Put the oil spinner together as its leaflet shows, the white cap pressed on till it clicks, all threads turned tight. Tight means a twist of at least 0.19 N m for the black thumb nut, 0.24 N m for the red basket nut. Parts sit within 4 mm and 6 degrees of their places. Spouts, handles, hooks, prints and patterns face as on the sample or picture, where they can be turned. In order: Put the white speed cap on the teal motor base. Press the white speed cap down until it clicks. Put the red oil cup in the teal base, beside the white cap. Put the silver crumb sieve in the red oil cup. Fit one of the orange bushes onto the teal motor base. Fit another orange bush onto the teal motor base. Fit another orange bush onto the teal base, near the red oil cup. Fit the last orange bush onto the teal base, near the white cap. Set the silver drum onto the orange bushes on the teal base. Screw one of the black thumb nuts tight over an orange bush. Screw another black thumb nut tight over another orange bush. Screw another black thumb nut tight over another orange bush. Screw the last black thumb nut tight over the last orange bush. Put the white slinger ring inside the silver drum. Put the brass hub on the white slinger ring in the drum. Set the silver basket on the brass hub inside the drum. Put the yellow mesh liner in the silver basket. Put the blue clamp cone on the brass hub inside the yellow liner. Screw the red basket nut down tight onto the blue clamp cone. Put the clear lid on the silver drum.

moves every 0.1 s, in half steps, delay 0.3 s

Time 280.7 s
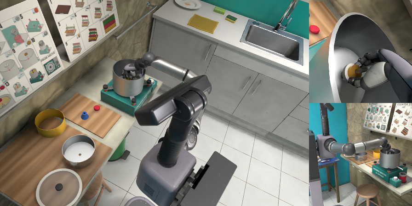C548 R499719486500600499411501545025t512519605i520557606m505557605r492535549e585678441

R498476493t500496500i500504499m500504500
R496456490t500496500i500506500m500505500r500500502e501498499
R490424476t500498500i500504500r500499504
R484398462503500497500r500499505
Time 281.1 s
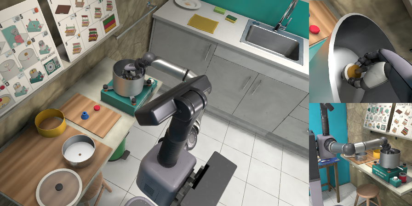C548 R499718486500600499411501545029t512517605i520559606m505559605r492535549e585678441

R475382443504500496500t501500500r500499504
R467384424507500496500i500499499r500500503
R460404412507500496500
R457434403507500493500
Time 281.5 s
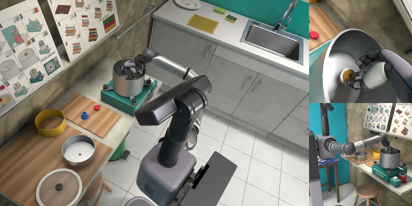C548 R498709484501600500411501545037t512514605i520565606m505564605r492534552e584676441

R454472398507500493500
R453510393507500493500
R453548393507500493500
R453576393507498493500e469486503
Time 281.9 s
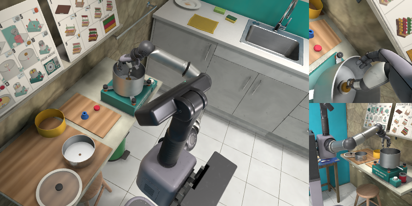C548 R492693471503600503411501545037t513514605i520563605m505564605r492534555e581668440

R455598399507498493500e462492508
R457610403508498494500e452494509
R460616412507500496500
R463614417504500496500
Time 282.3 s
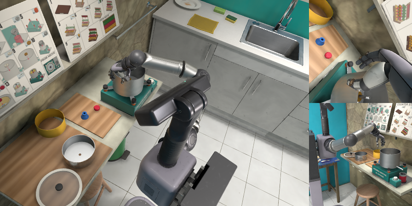C548 R485697455508599508411503545037t513514605i520563605m505564605r492534555e577664439

R470598430503500497500
R476578444503498497500
R487548465
hold
